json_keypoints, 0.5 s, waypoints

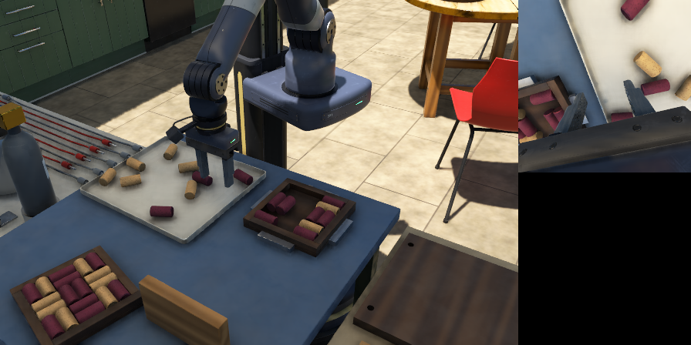R 254 -472 81, 1 1 -100, -96 -26 -2, 58. Base. Camera 1018 -954 692, -65 51 -56, 63 77 -3
{"arm": {"points": [252.7, -473.3, 201.2, 291.9, -462.0, 81.8, 216.6, -482.4, 80.6]}, "base": [0.0, 0.0, 0.000]}

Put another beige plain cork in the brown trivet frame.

{"arm": {"points": [71.7, -521.7, 199.8, 110.4, -511.6, 80.1, 34.8, -530.7, 79.4]}}
